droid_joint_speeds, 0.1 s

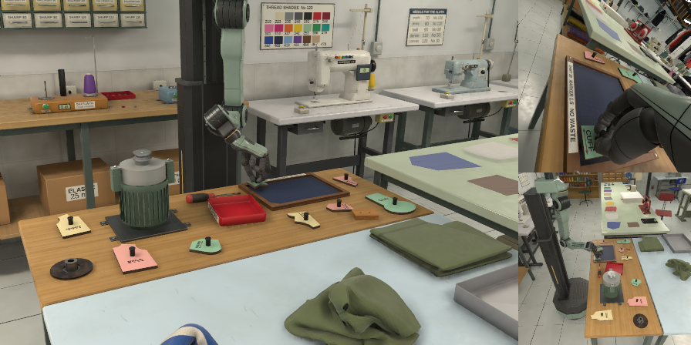R joints 40 -15 122 43 -105 -80, 356 -49 50, 4 6 -100, 59 80 7, 4, tips 20 44 148, 31 69 150, 8 66 150, -13 51 71. Torso joints 691. Base. Camera 1879 -995 679, -80 50 -32, 53 85 2

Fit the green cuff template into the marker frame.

[0.03, -0.02, -0.02, -0.02, 0.10, 0.05, 1.00, 0.000, 0.000, 0.000, 0.000, 0.000, 0.000, 0.000, 0.000, 0.000, 0.000, 0.000, 0.000, 0.000, 0.000, 0.000, 0.00]
